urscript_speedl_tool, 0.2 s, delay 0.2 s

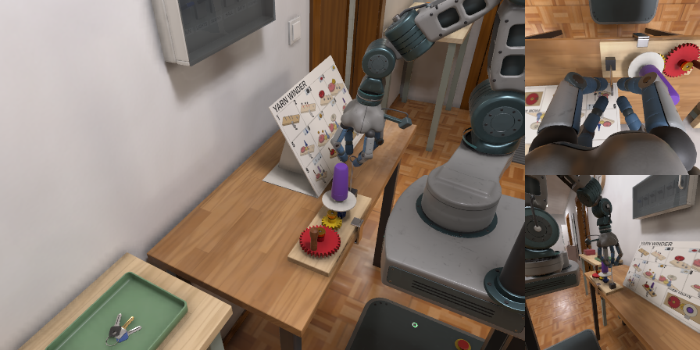R 199 575 837, -14 99 4, -97 -13 -22, 30, tips 0 -24 157, 24 0 157, 0 24 157, -24 0 157. Base. Camera 1500, -4 60 80, 100 7 0

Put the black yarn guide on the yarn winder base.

speedl(in_tool([0.090, -0.031, -0.163, 0.14, 0.23, 0.02]), a=5)
rq_move(202)
set_thumb([0.000, -0.030, 0.001])
set_index([0.030, 0.000, 0.000])
set_middle([0.000, 0.027, 0.002])
set_ring([-0.027, 0.000, 0.002])
set_base([0.000, 0.000, 0.00])
